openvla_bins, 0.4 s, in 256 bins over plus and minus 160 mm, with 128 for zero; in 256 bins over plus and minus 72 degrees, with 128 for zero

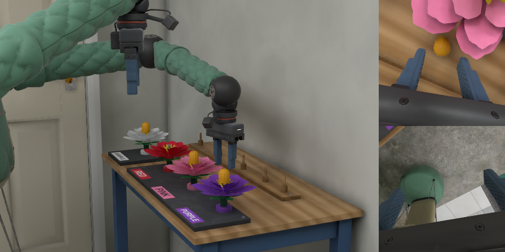R -120 -89 1357, 1 98 21, 4 21 -98, 110. L 102 105 1810, 1 98 22, -64 -16 75, 46. Camera 565, -1 -98 -21

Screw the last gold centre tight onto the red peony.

128 128 128 128 128 128 255 128 137 130 128 128 128 106
